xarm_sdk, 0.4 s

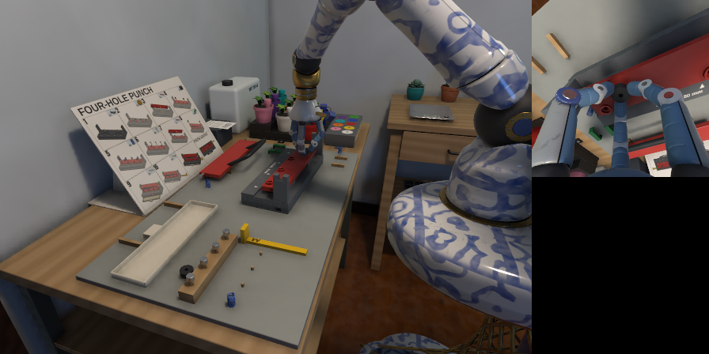R 473 -238 87, -1 0 -100, 86 52 0, 19, tips 0 -17 145, 15 9 146, -15 9 146. Base. Camera 261 648 453, 32 -83 -45, -94 -34 -3
arm.set_servo_cartesian([473.4, -237.6, 86.6, -179.7, -0.3, 121.1])
arm.set_gripper_position(115)
arm.move_thumb(0.0, -17.4, 145.5)
arm.move_index(15.3, 9.2, 145.7)
arm.move_middle(-15.1, 9.1, 145.9)
base.move(0.0, 0.0, 0.0)

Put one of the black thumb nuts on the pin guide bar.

arm.set_servo_cartesian([473.2, -236.2, 86.4, -179.6, -0.2, 71.6])
arm.set_gripper_position(25)
arm.move_thumb(0.0, -6.7, 140.4)
arm.move_index(-0.9, 0.5, 136.9)
arm.move_middle(0.0, 2.5, 138.5)
